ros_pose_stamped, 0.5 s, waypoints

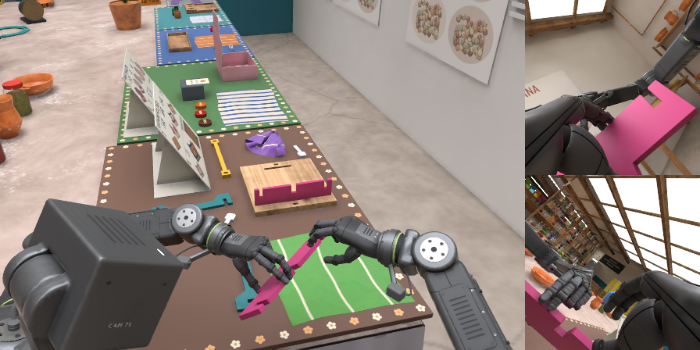R 502 -70 300, 0 70 -71, 1 71 70, 30, tips 12 18 104, 20 61 105, 5 61 105, -8 34 55, -18 33 50. L 435 -1 240, -2 -71 -71, -1 71 -71, 73, tips 13 3 105, 19 -83 106, 5 -82 105, -8 -35 47, -18 -35 43. Base. Camera -91 -314 851, 73 45 -52, 51 -86 -2
right_pose: {position: {x: 0.5019, y: -0.0704, z: 0.2995}, orientation: {x: -0.003, y: -0.925, z: -0.381, w: 0.000}}
right_gripper: {position: 0.0301}
right_thumb: {thumb_x: 0.0123, thumb_y: 0.0179, thumb_z: 0.1040}
right_index: {index_x: 0.0198, index_y: 0.0607, index_z: 0.1052}
right_middle: {middle_x: 0.0053, middle_y: 0.0606, middle_z: 0.1055}
right_ring: {ring_x: -0.0085, ring_y: 0.0341, ring_z: 0.0552}
right_little: {little_x: -0.0181, little_y: 0.0331, little_z: 0.0498}
left_pose: {position: {x: 0.4353, y: -0.0008, z: 0.2399}, orientation: {x: 0.000, y: -0.924, z: 0.383, w: 0.009}}
left_gripper: {position: 0.0727}
left_thumb: {thumb_x: 0.0130, thumb_y: 0.0028, thumb_z: 0.1047}
left_index: {index_x: 0.0195, index_y: -0.0829, index_z: 0.1061}
left_middle: {middle_x: 0.0053, middle_y: -0.0820, middle_z: 0.1052}
left_ring: {ring_x: -0.0082, ring_y: -0.0351, ring_z: 0.0472}
left_little: {little_x: -0.0184, little_y: -0.0348, little_z: 0.0430}
base: {forward: 0.0000, left: 0.0000, turn_left: 0.000}

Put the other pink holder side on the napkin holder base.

right_pose: {position: {x: 0.5020, y: -0.0712, z: 0.2994}, orientation: {x: -0.003, y: -0.924, z: -0.382, w: 0.000}}
right_gripper: {position: 0.0299}
right_thumb: {thumb_x: 0.0125, thumb_y: 0.0178, thumb_z: 0.1040}
right_ring: {ring_x: -0.0085, ring_y: 0.0342, ring_z: 0.0546}
right_little: {little_x: -0.0179, little_y: 0.0332, little_z: 0.0497}
left_pose: {position: {x: 0.4349, y: -0.0024, z: 0.2397}, orientation: {x: -0.001, y: -0.924, z: 0.383, w: 0.007}}
left_gripper: {position: 0.0581}
left_thumb: {thumb_x: 0.0132, thumb_y: -0.0277, thumb_z: 0.1038}
left_index: {index_x: 0.0187, index_y: -0.0715, index_z: 0.1085}
left_middle: {middle_x: 0.0052, middle_y: -0.0646, middle_z: 0.1040}
left_ring: {ring_x: -0.0082, ring_y: -0.0353, ring_z: 0.0470}
left_little: {little_x: -0.0179, little_y: -0.0340, little_z: 0.0436}
base: {forward: 0.0236, left: -0.0873, turn_left: 0.110}
